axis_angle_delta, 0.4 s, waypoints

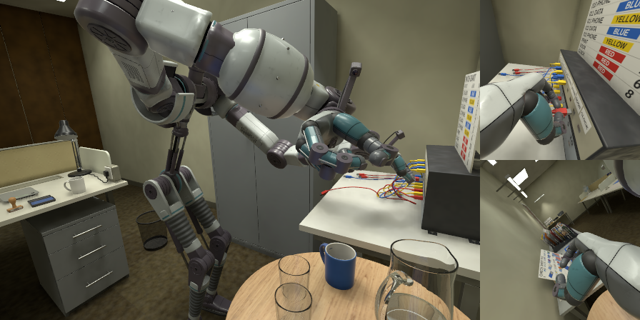R 736 -596 1157, 66 -67 -34, -71 -70 0, 7, tips 24 39 133, 26 78 135, 9 54 93. L 933 77 924, 66 -4 -75, -7 -100 -1, 0, tips 24 -43 133, 27 -73 135, 8 -55 78. Base. Camera 702 -926 1251, -41 88 -24, 91 40 -7

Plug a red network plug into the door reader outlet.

right position: 0.0 0.0 0.0; gripper: 0.7; thumb: 0.0 0.0 0.0; index: 0.0 0.0 0.0; middle: 0.0 0.0 -0.1
left position: 1.0 -0.2 0.1; rotation: 0.22 0.93 0.30 1.7; gripper: 0.0; thumb: 0.3 -1.9 -1.0; index: 0.4 1.8 -1.0; middle: 0.0 0.0 0.1
base: 0.0 0.0 0.0
